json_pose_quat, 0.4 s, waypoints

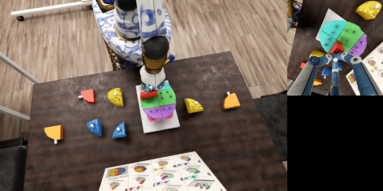R 375 -53 954, -2 -3 -100, 97 -25 -1, 7, tips 0 -9 147, 9 6 146, -12 7 147. Base. Camera 635 -189 1566, -36 14 -92, 43 90 -3
{"arm": {"position": [0.375, -0.053, 0.954], "rotation": [0.006, 0.790, 0.612, -0.014], "gripper": 0.007, "thumb": [0.000, -0.009, 0.147], "index": [0.009, 0.006, 0.146], "middle": [-0.012, 0.007, 0.147]}, "base": [0.000, 0.000, 0.000]}

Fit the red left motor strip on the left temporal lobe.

{"arm": {"position": [0.376, -0.054, 0.957], "gripper": 0.012, "thumb": [0.000, -0.012, 0.146], "index": [0.012, 0.008, 0.146], "middle": [-0.015, 0.009, 0.146]}}
